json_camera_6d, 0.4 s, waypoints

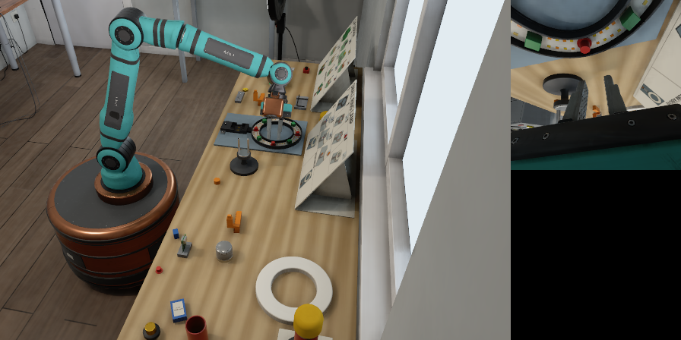R 68 -125 1604, -9 99 12, 99 10 -12, 26. Camera 1029, 0 -76 -65
{"arm": {"position": [0.068, -0.125, 1.604], "rotation": [0.129, -0.112, 0.985, 0.988, 0.102, -0.118], "gripper": 0.026}}

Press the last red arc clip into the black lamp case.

{"arm": {"position": [0.012, -0.059, 1.471], "rotation": [-0.018, -0.105, 0.994, 1.000, -0.021, 0.016], "gripper": 0.026}}
